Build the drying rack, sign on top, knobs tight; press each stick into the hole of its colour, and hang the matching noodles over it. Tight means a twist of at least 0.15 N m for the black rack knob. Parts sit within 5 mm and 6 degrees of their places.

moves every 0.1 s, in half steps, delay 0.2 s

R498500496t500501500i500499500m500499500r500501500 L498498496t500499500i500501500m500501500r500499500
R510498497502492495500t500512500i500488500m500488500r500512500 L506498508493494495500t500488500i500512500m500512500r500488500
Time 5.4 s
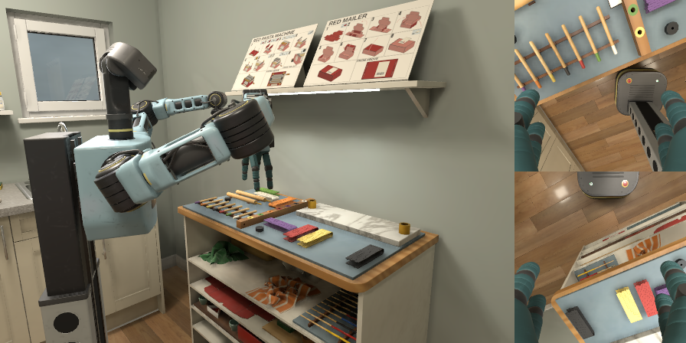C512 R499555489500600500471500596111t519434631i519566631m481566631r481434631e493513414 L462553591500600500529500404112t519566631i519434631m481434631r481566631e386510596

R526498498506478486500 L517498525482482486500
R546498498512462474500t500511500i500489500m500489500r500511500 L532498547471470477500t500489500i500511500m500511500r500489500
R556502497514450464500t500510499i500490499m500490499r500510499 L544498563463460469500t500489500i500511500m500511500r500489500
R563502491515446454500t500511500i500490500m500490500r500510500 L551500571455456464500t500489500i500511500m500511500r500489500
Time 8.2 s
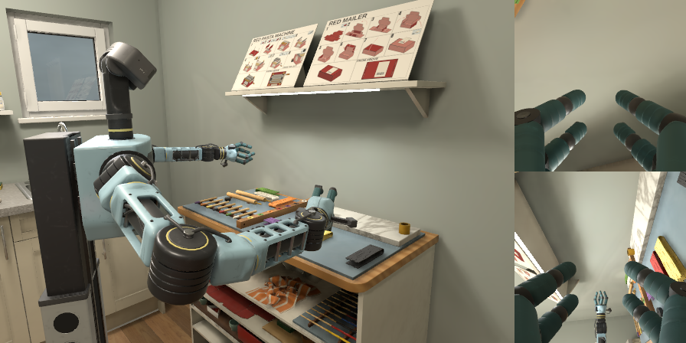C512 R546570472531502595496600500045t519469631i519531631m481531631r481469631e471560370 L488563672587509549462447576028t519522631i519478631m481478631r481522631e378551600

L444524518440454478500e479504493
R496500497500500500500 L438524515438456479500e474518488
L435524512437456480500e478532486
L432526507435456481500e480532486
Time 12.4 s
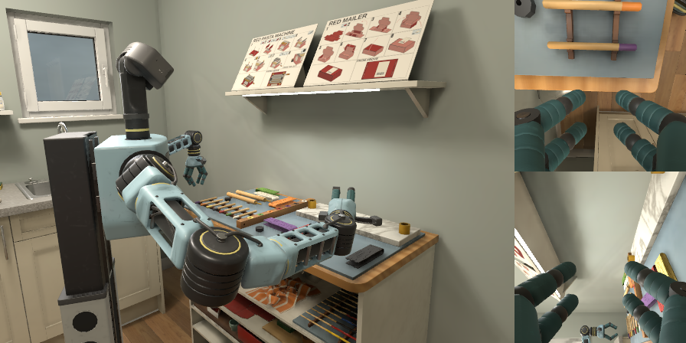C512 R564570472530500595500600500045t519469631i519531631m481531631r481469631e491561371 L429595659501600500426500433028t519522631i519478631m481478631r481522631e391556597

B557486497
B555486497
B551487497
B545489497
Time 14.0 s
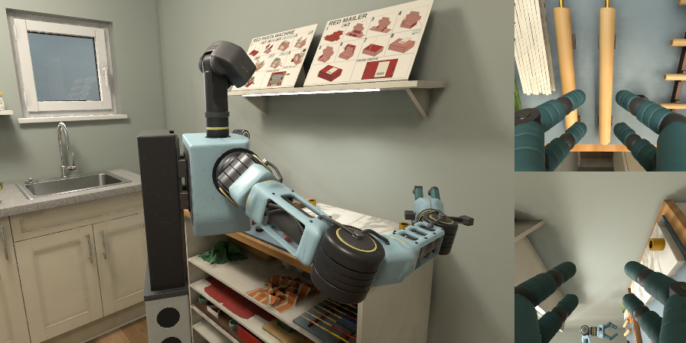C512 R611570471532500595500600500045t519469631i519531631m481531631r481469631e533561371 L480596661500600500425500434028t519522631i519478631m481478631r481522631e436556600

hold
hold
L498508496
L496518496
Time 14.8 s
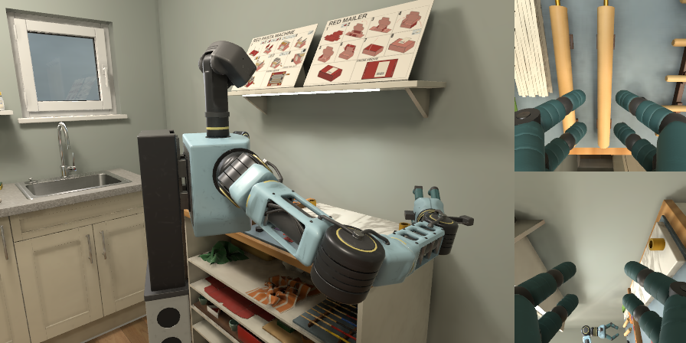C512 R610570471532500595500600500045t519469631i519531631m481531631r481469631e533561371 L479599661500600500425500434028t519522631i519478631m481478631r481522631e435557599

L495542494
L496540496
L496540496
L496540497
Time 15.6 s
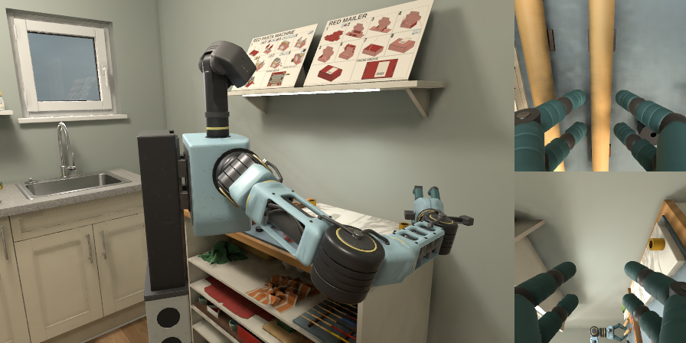C512 R610570471532500595500600500045t519469631i519531631m481531631r481469631e533561371 L478614660500600500425500434028t519522631i519478631m481478631r481522631e434561597

Lt500497500i500506500m500506500r500496501
Lt500497499i500505498m500505498r500497499
Lt500491496i500514494m500514494r500487495
Lt500485493i500522489m500522489r500479490
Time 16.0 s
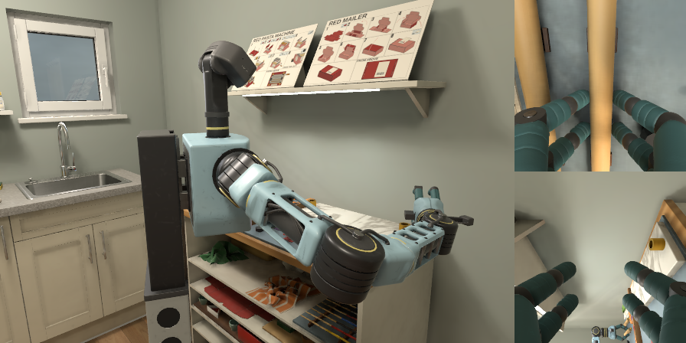C512 R610570471532500595500600500045t519469631i519531631m481531631r481469631e533561371 L478616660500600500425500434019t519518632i519483632m481483632r481519632e434561597

Lt500483493i500524488m500524488r500476489
L496496497
L498482496
L500464496502500499500t500485494
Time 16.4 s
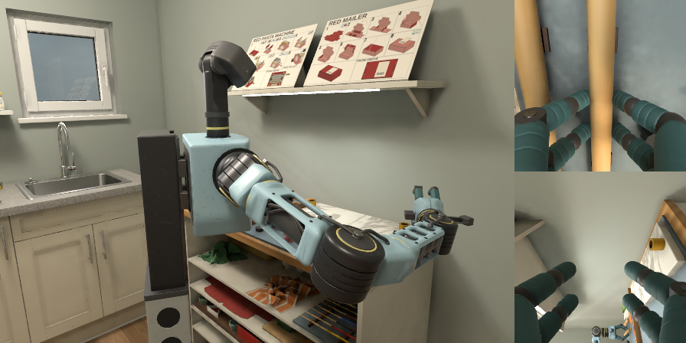C512 R610570471532500595500600500045t519469631i519531631m481531631r481469631e533561371 L478616660500600500425500434016t519517630i519485631m481485631r481517631e434561597

L506452490507500492500e482500491
L512450483515502481500
L516458470525504465500
L521466461534506452500
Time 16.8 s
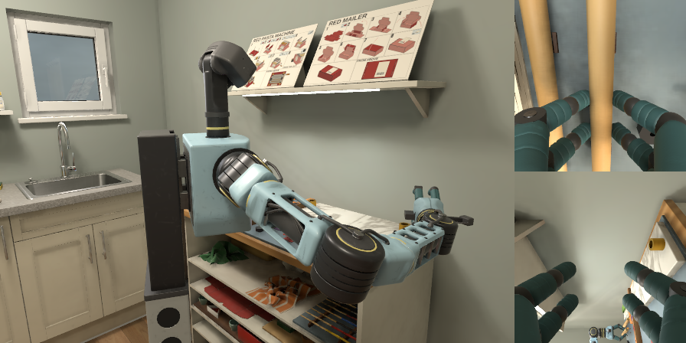C512 R610570471532500595500600500045t519469631i519531631m481531631r481469631e533561371 L479609659505600504425506435016t519517630i519485631m481485631r481517631e431562595

L523470451539510443500
L522470445541512439500
L517462436540512436500
L514452429534514434500
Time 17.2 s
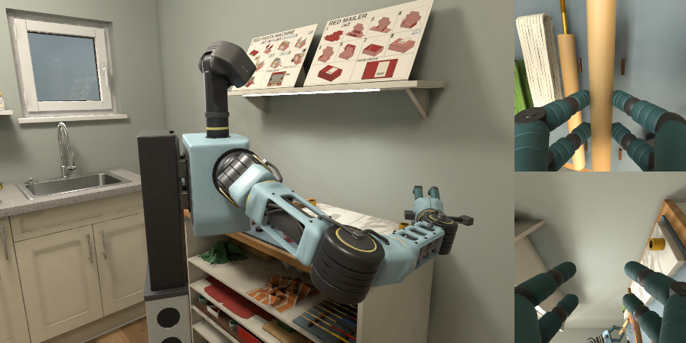C512 R610570471532500595500600500045t519469631i519531631m481531631r481469631e533561371 L484604652535590524429543444016t519517630i519485631m481485631r481517631e421576580

L510432421524514439500
L509416415508514449500e495540418
L517404416486508467500e491506473
L526402422464504486500
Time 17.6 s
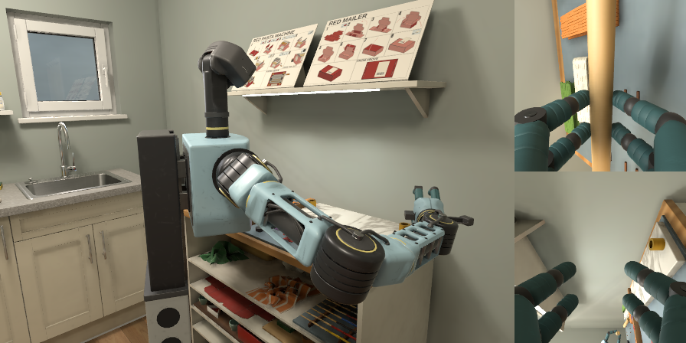C512 R610570471532500595500600500045t519469631i519531631m481531631r481469631e533561371 L487592639566567534447574458016t519517630i519485631m481485631r481517631e418588560

L542408437448496508500
L556420450437492522500
L569434464435488532500
L577446471435486535500
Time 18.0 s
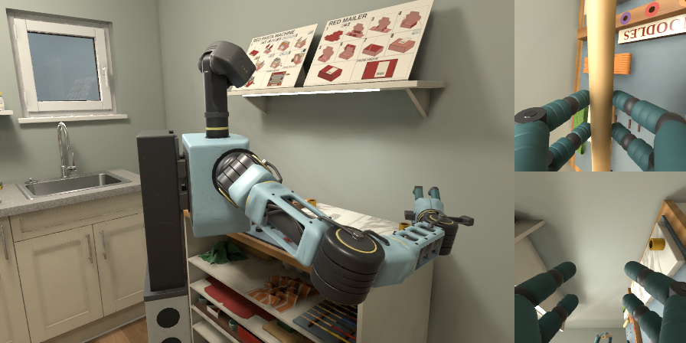C512 R610570471532500595500600500045t519469631i519531631m481531631r481469631e533561371 L494576627566573517448561440016t519517630i519485631m481485631r481517631e417581570

L590458469440492527500
L599466462445498511500
L610478452453506485500e546462549
L619486443456512461500e532488524
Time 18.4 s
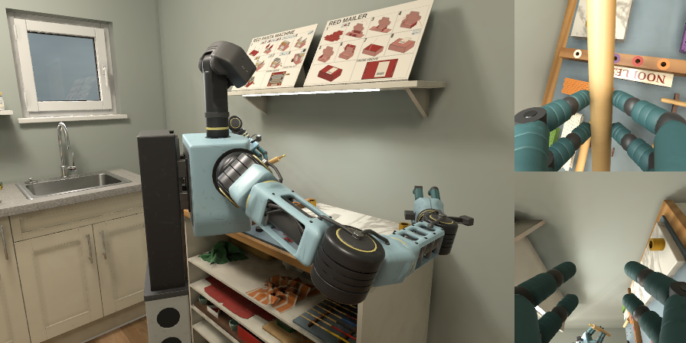C512 R610570471532500595500600500045t519469631i519531631m481531631r481469631e533561371 L509569621553584490445525421016t519517630i519485631m481485631r481517631e427565591

L625494436456514446500
L627498431455512440500
L627504426449508438500
L624506421448504439500
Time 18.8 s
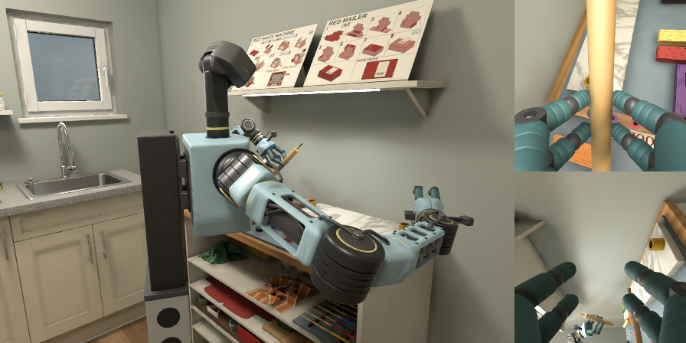C512 R610570471532500595500600500045t519469631i519531631m481531631r481469631e533561371 L531567610570563465444517419016t519517630i519485631m481485631r481517631e432564595

L624508417445500442500
L623510410446498449500
L623512406447494457500
L622514400450490462500e573574477
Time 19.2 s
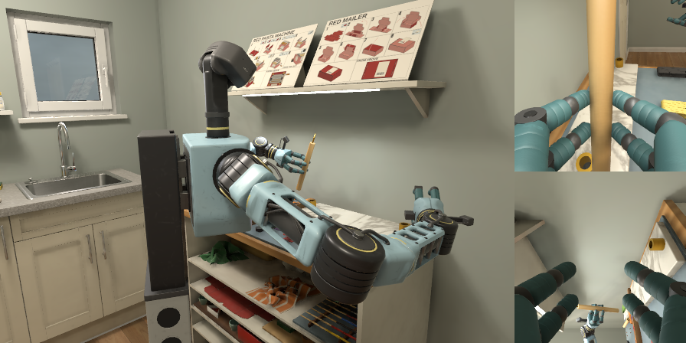C512 R610570471532500595500600500045t519469631i519531631m481531631r481469631e533561371 L554568596583523450447509416016t519517630i519485631m481485631r481517631e439572594

L620514394456486470500
L620514390462484477500
L617514384468482485500m500523489r500476489
L614512383475480490500
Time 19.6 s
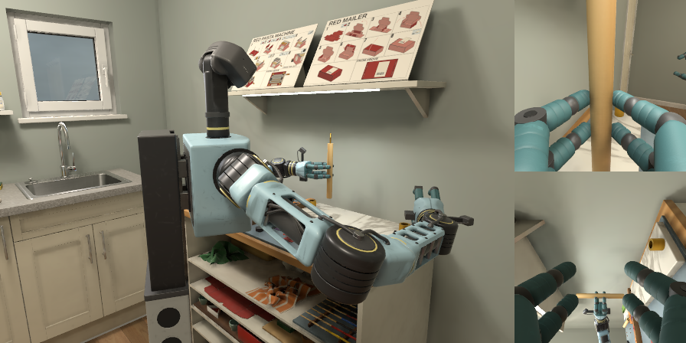C512 R610570471532500595500600500045t519469631i519531631m481531631r481469631e533561371 L576570579588493453453494412016t519517630i519485631m481485631r481517631e452585590

L611510381482478495500
L608508380489476501500
L603506383497476504500e619438533
L595506391505472506500e631412536
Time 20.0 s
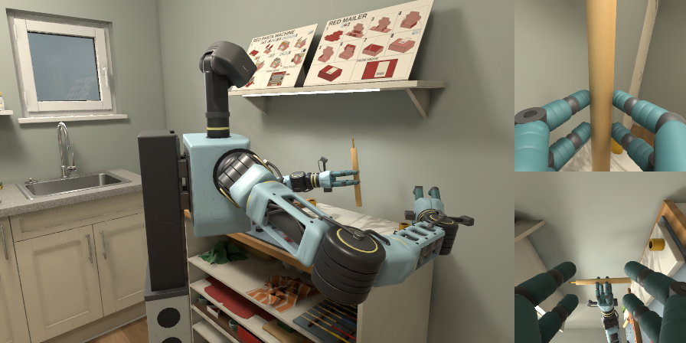C512 R610570471532500595500600500045t519469631i519531631m481531631r481469631e533561371 L596572559593485466463483408016t519517630i519485631m481485631r481517631e470590585

L593510399514468511500
L593514399523466515500
L587510401530470516500
L574506410530474516500
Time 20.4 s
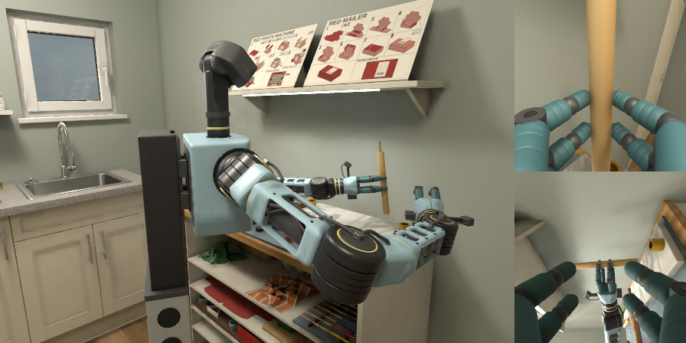C512 R610570471532500595500600500045t519469631i519531631m481531631r481469631e533561371 L614574541598491482481486403016t519517630i519485631m481485631r481517631e493578587

L545500438523482511500
hold
hold
L496496497
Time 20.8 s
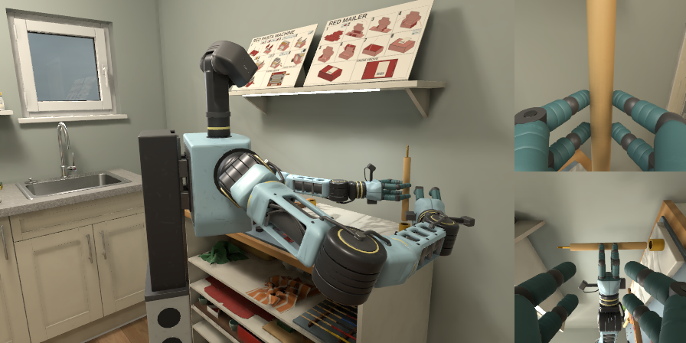C512 R611570470532500595500600500045t519469631i519531631m481531631r481469631e533561371 L625576530600500494494499400016t519517630i519485631m481485631r481517631e507573579

hold
hold
L499498498501502502500
L498500501
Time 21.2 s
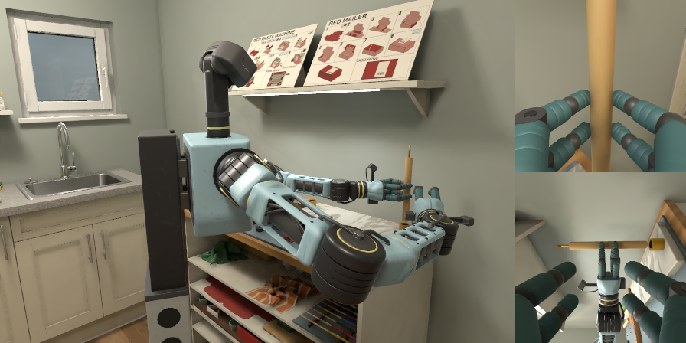C512 R610570470532500595500600500045t519469631i519531631m481531631r481469631e533561371 L624576530600500494494500400016t519517630i519485631m481485631r481517631e508573579

L497506504
L497514504502500499500
L496522502
L496528502
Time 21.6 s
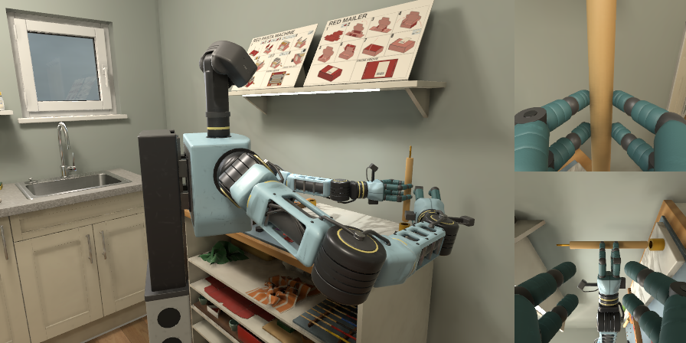C512 R610570470532500595500600500045t519469631i519531631m481531631r481469631e533561371 L625577530600501493493500400016t519517630i519485631m481485631r481517631e508573579

L496534502
L496536502
L497534499
L497530499
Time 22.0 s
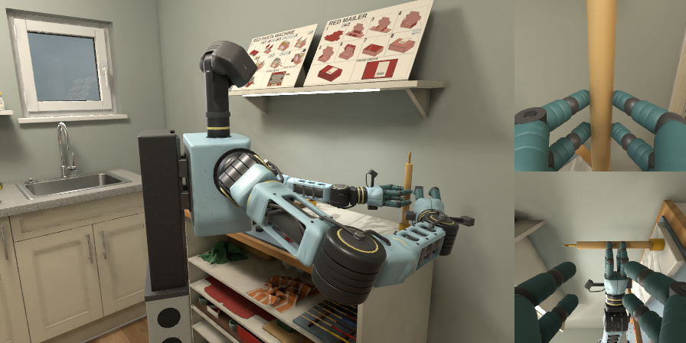C512 R610570470532500595500600500045t519469631i519531631m481531631r481469631e533561371 L625582530600500493493501400016t519517630i519485631m481485631r481517631e507576577

L498518501
hold
hold
hold
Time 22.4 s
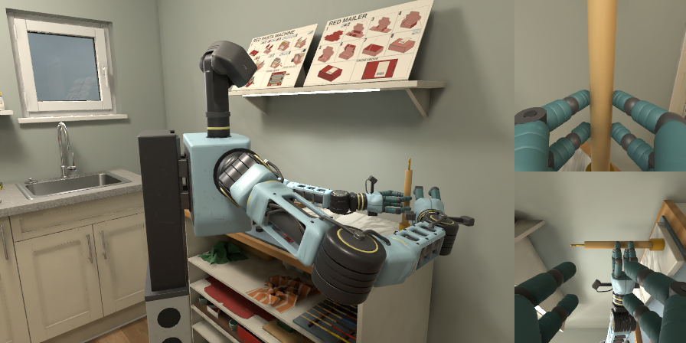C512 R610570470532500595500600500045t519469631i519531631m481531631r481469631e533561371 L625587530600500493493501400016t519517630i519485631m481485631r481517631e506578576

hold
Lt500486495r500476488
L496498502
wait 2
Lt500493498i500512495m500512495r500487495
Lt500499500i500499500m500499500r500500501
Lt500502500i500498500m500498500r500502500
Lt500504500i500496500m500496500r500504500
Lt500507500i500493500m500492500r500506500
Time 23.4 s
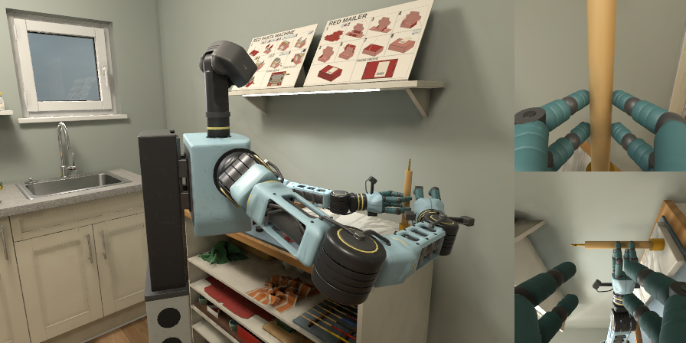C512 R610570470532500595500600500045t519469631i519531631m481531631r481469631e533561371 L624587530600500493493501400019t519518631i519482631m481483631r481518631e506578576

Lt500507500i500493500r500507500
Lt500504500i500495500m500495500r500504500
Lt500501500
L488498504
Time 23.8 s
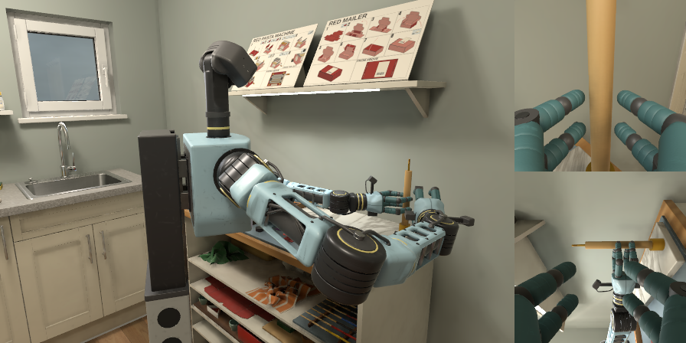C512 R610570470532500595500600500045t519469631i519531631m481531631r481469631e533561371 L624587530600500493493501400033t519525631i519476631m481476631r481525631e506578576

L473498504
L453496519503504501500
L440494541507510501500
L431492572514518502500t500498500i500504499m500504499r500497499
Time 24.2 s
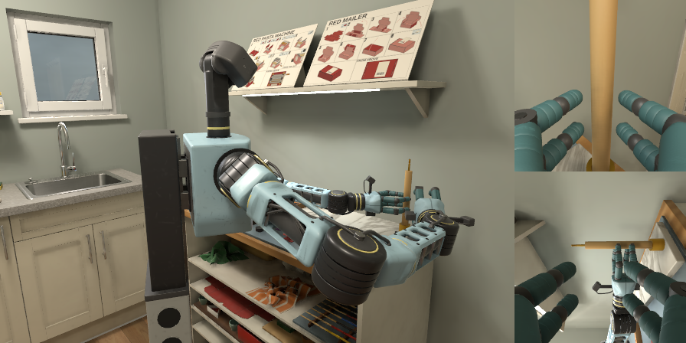C512 R610570470532500595500600500045t519469631i519531631m481531631r481469631e533561371 L621586531600501493493501400033t519525631i519475631m481475631r481525631e503578579

L429492604521526503500t500493498i500512497m500512497r500489497
L429490627530532503500t500498500i500505499m500505499r500495499
L428490638536534505500t500492498i500512497m500512497r500487497
L426492639541534506500t500502501i500496501m500495501r500504501
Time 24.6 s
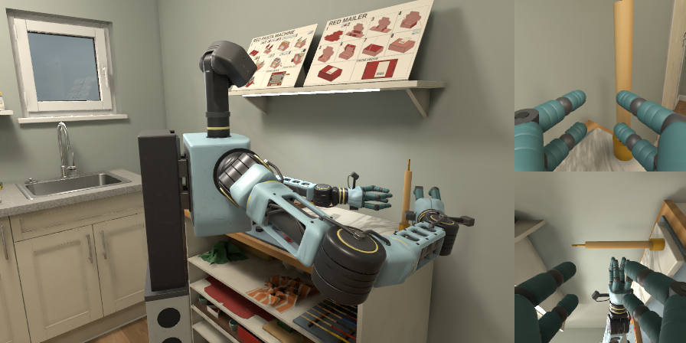C512 R610570470532500595500600500045t519469631i519531631m481531631r481469631e533561371 L609585546598504480480512403022t519520630i519482630m481483630r481518629e489571594

L424494640546532511500r500505502
L421498639549530514500
L421498639550528515500i500496501m500496501
L418500636549526518500
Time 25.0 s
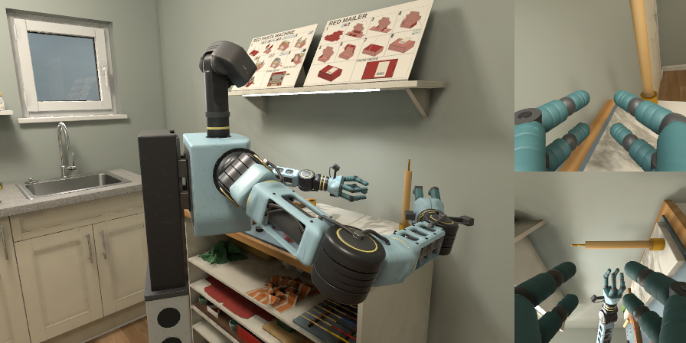C512 R610570471532500595500600500045t519469631i519531631m481531631r481469631e533561371 L596584569592516464461535415025t519522631i519480630m481479630r481521631e470565602

L415500635548524521500
L412502633548522525500
L408504630545520529500
L407506628542518531500
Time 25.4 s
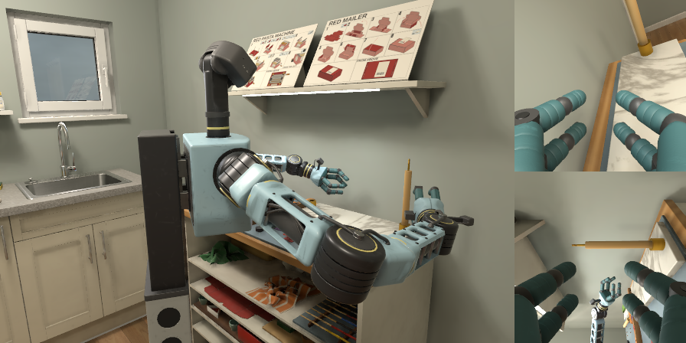C512 R610570471532500595500600500045t519469631i519531631m481531631r481469631e533561371 L582585593583538459444551435027t519522631i519479631m481478631r481522631e460555605

L404508626541516533500
L400512623537512535500
L396514620536510538500
L394516615533506540500
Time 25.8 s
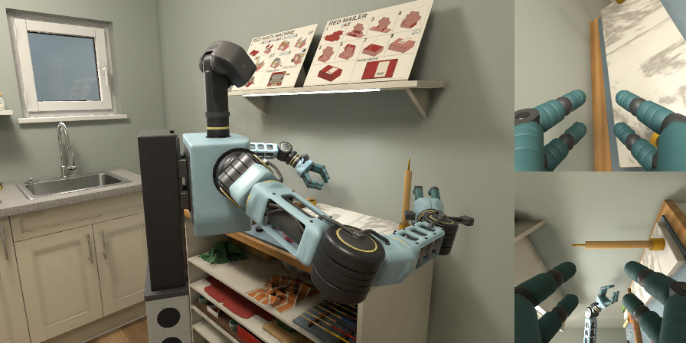C512 R610570471532500595500600500045t519469631i519531631m481531631r481469631e533561371 L565587615569562464429553454027t519522631i519479631m481478631r481522631e456547606

L392518611532504542500
L388520608530502543500
L387524605528500544500
L382524600527496545500
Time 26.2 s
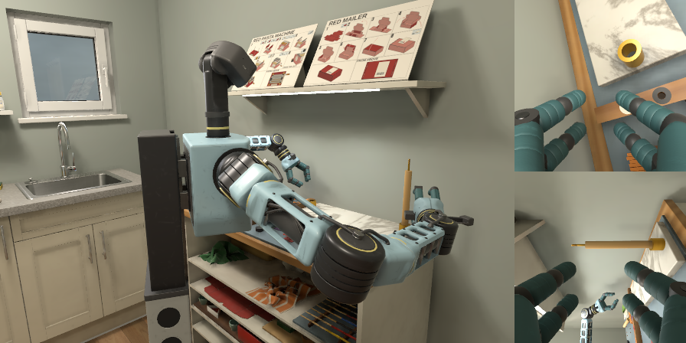C512 R610570471532500595500600500045t519469631i519531631m481531631r481469631e533561371 L546591635551582475416542466028t519522631i519479631m481478631r481522631e454544606

L380528597527492545500
L378528591525490546500
L374530589523488547500
L372530583520484546500
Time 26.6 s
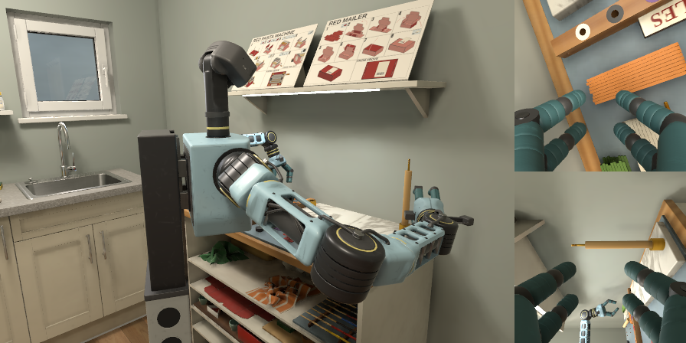C512 R610570471532500595500600500045t519469631i519531631m481531631r481469631e533561371 L526596652529595490408524468028t519522631i519479631m481478631r481522631e453543606

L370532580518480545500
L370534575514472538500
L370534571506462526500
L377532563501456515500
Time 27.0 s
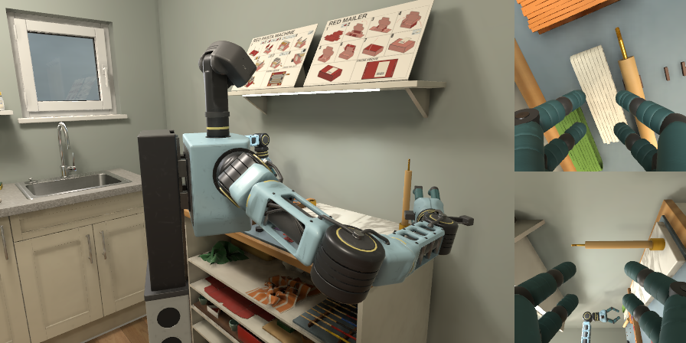C512 R610570471532500595500600500045t519469631i519531631m481531631r481469631e533561371 L504602667505600501409505460028t519522631i519479631m481478631r481522631e453543606

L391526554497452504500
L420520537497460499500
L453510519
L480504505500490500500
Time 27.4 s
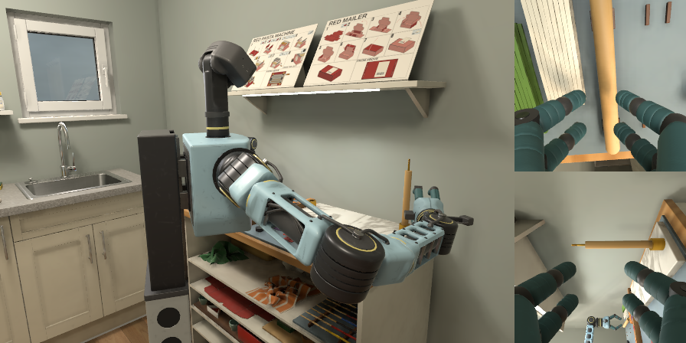C512 R610570471532500595500600500045t519469631i519531631m481531631r481469631e533561371 L485607677500600501422500437028t519522631i519479631m481478631r481522631e455546606

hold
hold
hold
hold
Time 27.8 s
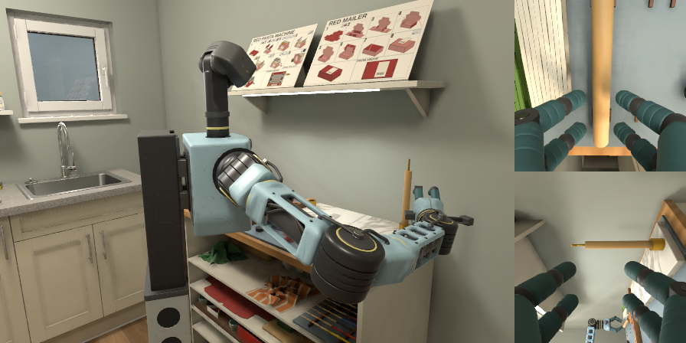C512 R610570471532500595500600500045t519469631i519531631m481531631r481469631e533561371 L482608678500600500425500434028t519522631i519479631m481478631r481522631e456546606

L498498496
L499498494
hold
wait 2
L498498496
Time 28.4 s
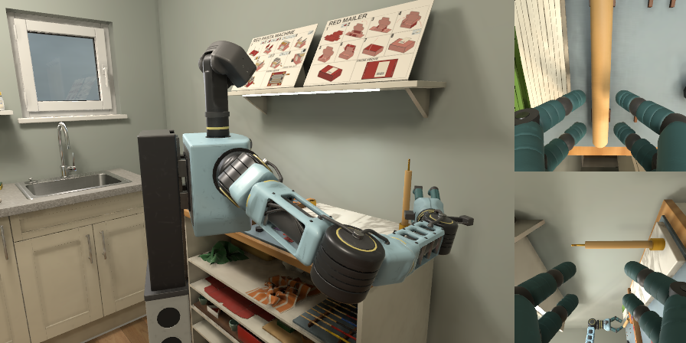C512 R610570471532500595500600500045t519469631i519531631m481531631r481469631e533561371 L483608678500600500425500434028t519522631i519479631m481478631r481522631e455546606

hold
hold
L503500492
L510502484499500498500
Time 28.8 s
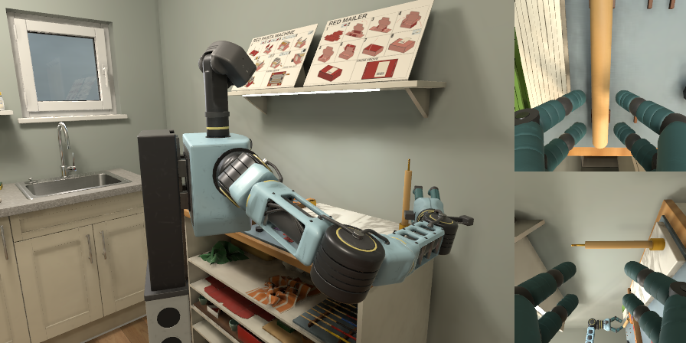C512 R610570471532500595500600500045t519469631i519531631m481531631r481469631e533561371 L483608677500600500425500434028t519522631i519479631m481478631r481522631e455546606

L514508478
L514514475
L511522481
L506528486
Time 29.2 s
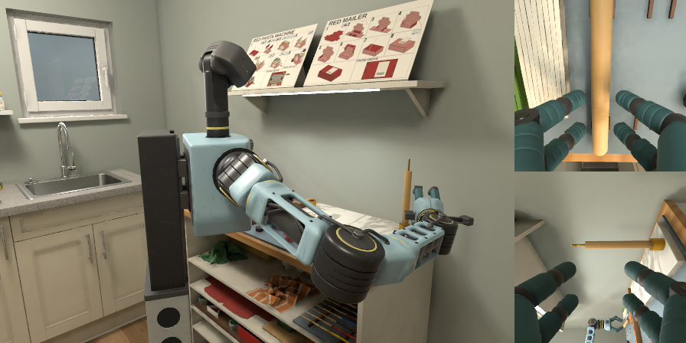C512 R610570471532500595500600500045t519469631i519531631m481531631r481469631e533561371 L485609675500600500425500434028t519522631i519479631m481478631r481522631e452544606

L503528492
L500526496t500496500i500504500m500504500r500494500
L498516496
Lt500496500i500504500m500504500
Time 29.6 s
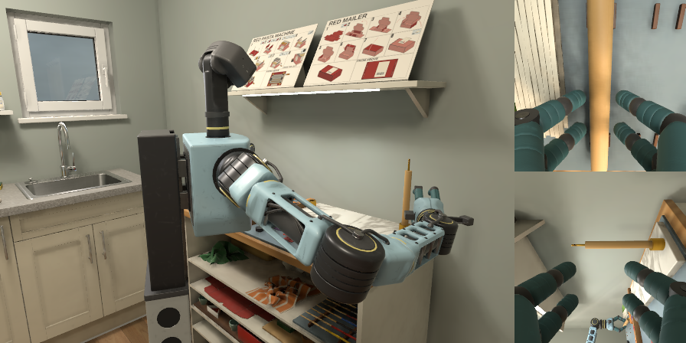C512 R610570471532500595500600500045t519469631i519531631m481531631r481469631e533561371 L486614673500600500425500434027t519522631i519479631m481478631r481521631e452545606

Lt500496500i500504500m500504500r500494499
Lt500496500i500499500m500504500r500499499
Lt500501500i500501500m500501500r500499499
Lt500495498i500510497m500509497r500490497
